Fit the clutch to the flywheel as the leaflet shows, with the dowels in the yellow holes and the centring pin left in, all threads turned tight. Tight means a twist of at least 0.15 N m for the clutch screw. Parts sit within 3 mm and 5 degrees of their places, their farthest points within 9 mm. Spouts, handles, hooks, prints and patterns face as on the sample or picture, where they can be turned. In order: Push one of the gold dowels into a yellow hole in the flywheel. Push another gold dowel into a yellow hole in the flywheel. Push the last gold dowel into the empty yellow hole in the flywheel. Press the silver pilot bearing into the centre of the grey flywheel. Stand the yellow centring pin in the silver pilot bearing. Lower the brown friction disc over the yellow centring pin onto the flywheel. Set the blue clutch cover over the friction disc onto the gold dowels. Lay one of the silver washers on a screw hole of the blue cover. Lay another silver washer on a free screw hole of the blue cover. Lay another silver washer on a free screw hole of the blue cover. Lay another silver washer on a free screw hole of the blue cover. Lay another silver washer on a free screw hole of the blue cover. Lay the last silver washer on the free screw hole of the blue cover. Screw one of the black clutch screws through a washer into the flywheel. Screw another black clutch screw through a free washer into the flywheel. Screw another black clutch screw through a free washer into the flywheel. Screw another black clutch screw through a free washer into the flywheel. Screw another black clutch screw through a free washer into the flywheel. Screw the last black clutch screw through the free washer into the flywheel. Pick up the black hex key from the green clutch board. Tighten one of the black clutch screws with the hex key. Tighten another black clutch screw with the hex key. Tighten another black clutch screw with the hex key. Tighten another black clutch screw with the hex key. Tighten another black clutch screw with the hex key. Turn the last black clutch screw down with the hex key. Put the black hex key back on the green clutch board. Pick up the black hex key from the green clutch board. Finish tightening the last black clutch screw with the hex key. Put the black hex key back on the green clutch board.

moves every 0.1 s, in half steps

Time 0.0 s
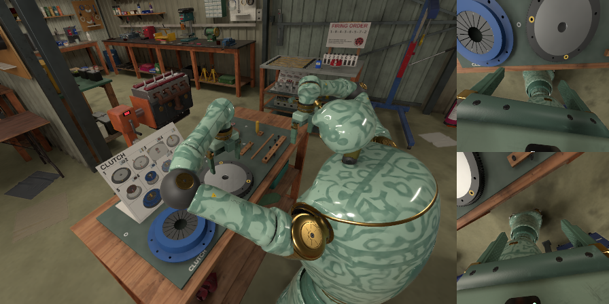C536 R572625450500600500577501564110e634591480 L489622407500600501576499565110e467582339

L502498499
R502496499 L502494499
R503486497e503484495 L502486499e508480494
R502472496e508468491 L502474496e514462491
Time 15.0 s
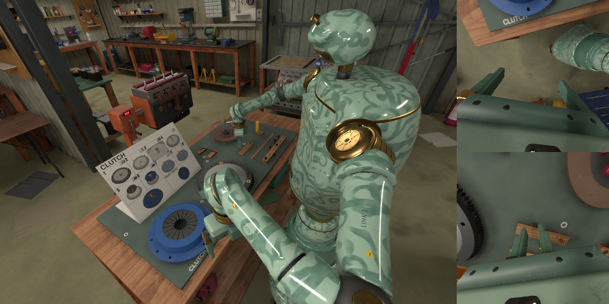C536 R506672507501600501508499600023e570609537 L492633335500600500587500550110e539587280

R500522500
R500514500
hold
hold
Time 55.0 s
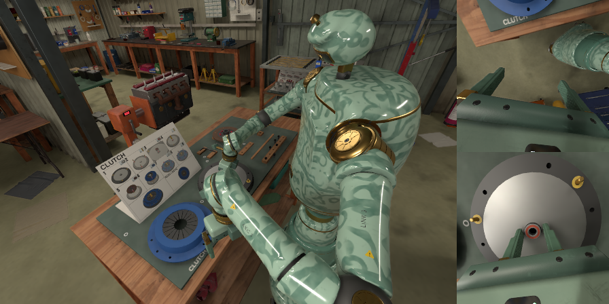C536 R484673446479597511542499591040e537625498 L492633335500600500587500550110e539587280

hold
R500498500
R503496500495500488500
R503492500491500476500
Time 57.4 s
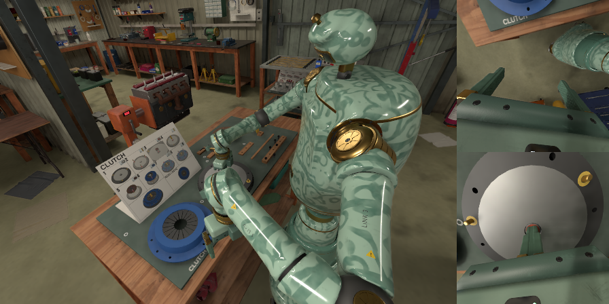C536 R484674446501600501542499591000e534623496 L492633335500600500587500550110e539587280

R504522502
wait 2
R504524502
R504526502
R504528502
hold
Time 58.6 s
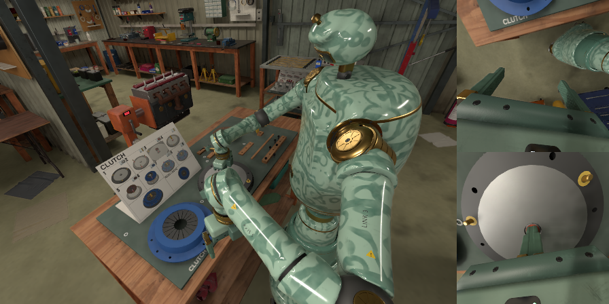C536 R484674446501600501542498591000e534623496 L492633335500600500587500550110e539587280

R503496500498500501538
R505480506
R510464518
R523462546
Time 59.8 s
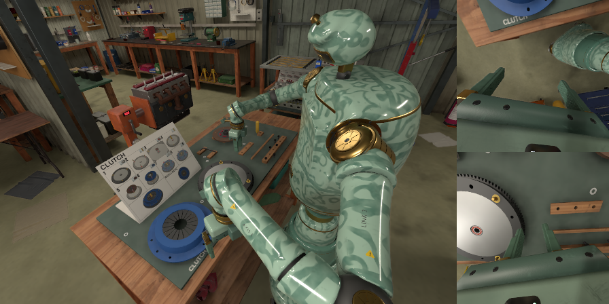C536 R504658486500600501541499591038e558610532 L492633335500600500587500550110e539587280

R546484598e579462551
R546486595
R546486595
R546488595
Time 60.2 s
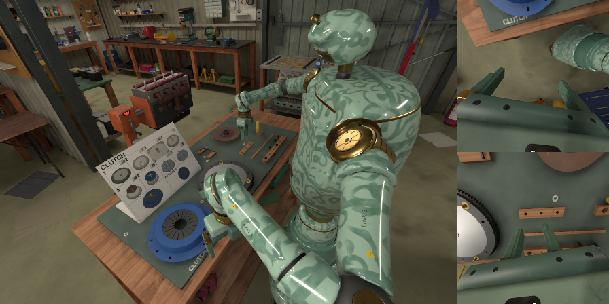C536 R513655505500600501541499591038e576599543 L492633335500600500587500550110e539587280

R546490595
R546492595
R544494596
R543494595
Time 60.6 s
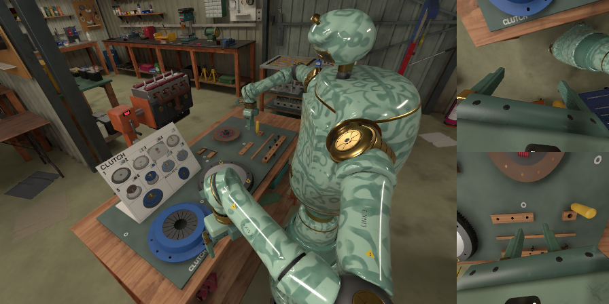C536 R524653529500600501541499591038e591581548 L492633335500600500587500550110e539587280

R546496595
R545498590
R540498584
R531500565
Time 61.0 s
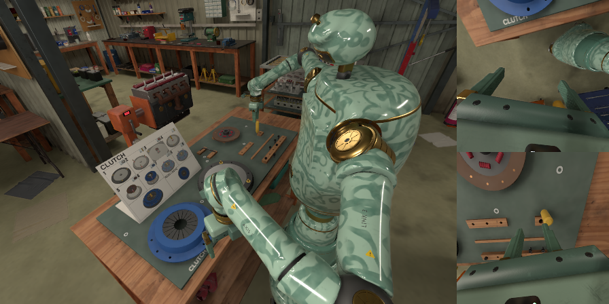C536 R533652549500600501541499591038e598565547 L492633335500600500587500550110e539587280

R520500543
R511500522
hold
hold
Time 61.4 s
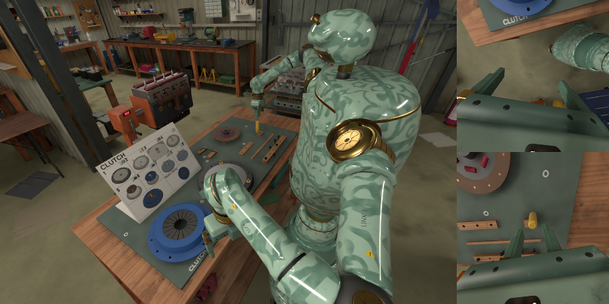C536 R536652555500600501541499591038e599562547 L492633335500600500587500550110e539587280

hold
hold
R502512499
R502526499
R502536499
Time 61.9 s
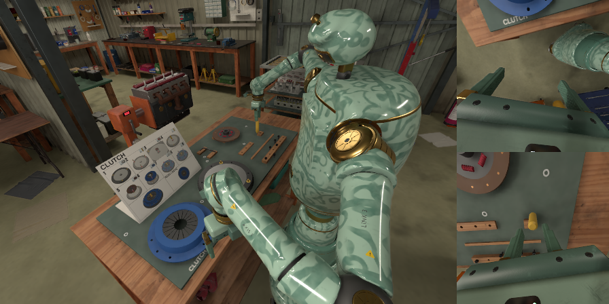C536 R536654554500600502541498591038e598564547 L492633335500600500587500550110e539587280

R502540499
R500536500
R500528500
R500520500
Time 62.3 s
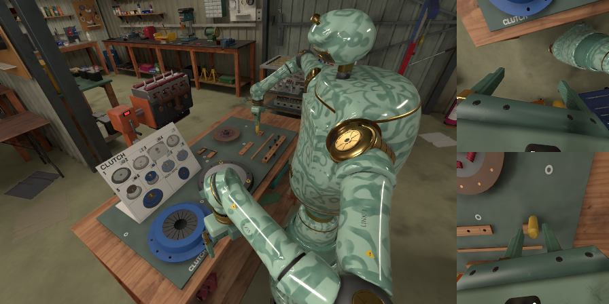C536 R536663554500600501541499591038e597569548 L492633335500600500587500550110e539587280

R501512502
hold
hold
R500500497500500500462
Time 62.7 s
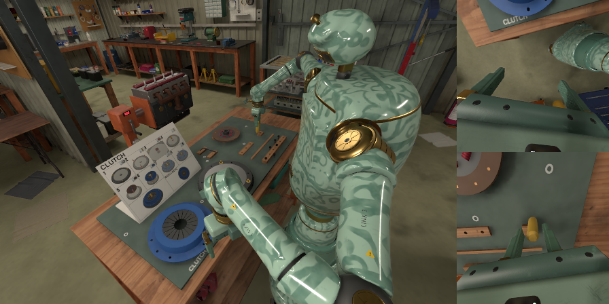C536 R536664555500600502541498591038e596570548 L492633335500600500587500550110e539587280

hold
R500500500
hold
hold
hold
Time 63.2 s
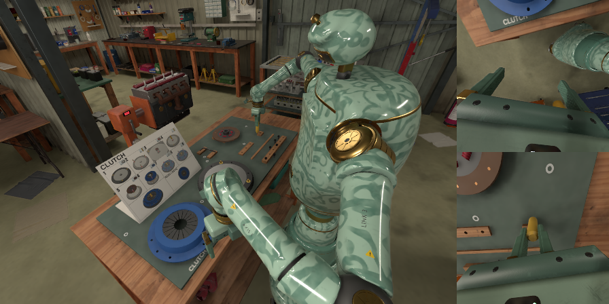C536 R536664554500600501541499591020e596570548 L492633335500600500587500550110e539587280

R500486500
R500474500
R502468499
R499468496
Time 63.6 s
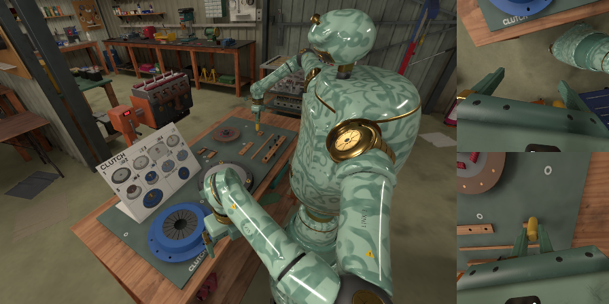C536 R536659554500600502541498591020e597567548 L492633335500600500587500550110e539587280

R491464484
R484462469
R474470444
R464480420
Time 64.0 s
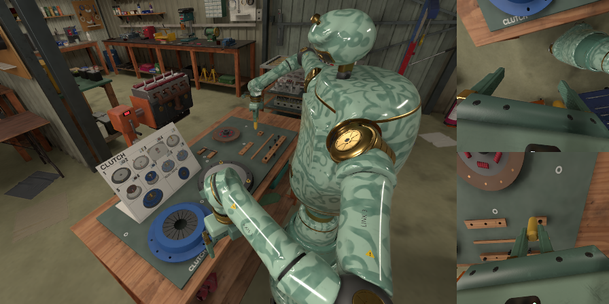C536 R532652544500600502541498591020e597566547 L492633335500600500587500550110e539587280

R458486410
R457488408
R457488408
R457490408
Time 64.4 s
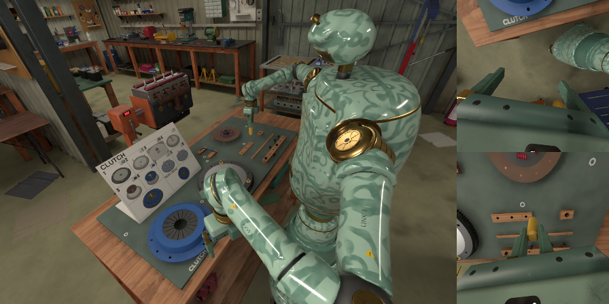C536 R522650524500600501541499591020e590583548 L492633335500600500587500550110e539587280

R455492407
R457494408
R457496408
R457498408
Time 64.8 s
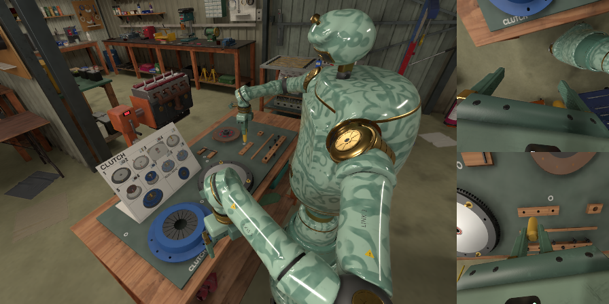C536 R512649504500600501541498591020e574600542 L492633335500600500587500550110e539587280

R458498407
R458498407
R457500408
R457504408
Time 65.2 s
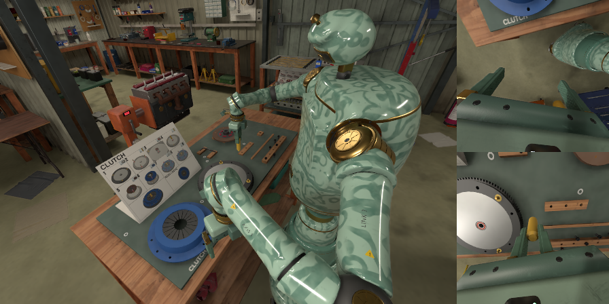C536 R502649483501600501542498591020e555607532 L492633335500600500587500550110e539587280

R457504408e424522438
R458504407e429522431
R458508407
R457510408
